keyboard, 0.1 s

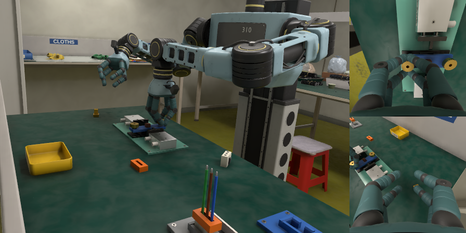R -234 180 1107, -20 59 -78, -97 0 24, 25, tips 19 -21 131, 19 21 131, -19 21 131, -19 -21 131. L -29 269 926, 0 100 0, -87 0 -49, 0, tips 19 4 131, 19 -7 131, -19 -6 132, -19 6 131. Base. Camera 319, 2 27 96, 100 -6 0

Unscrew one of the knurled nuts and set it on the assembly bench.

L> q12
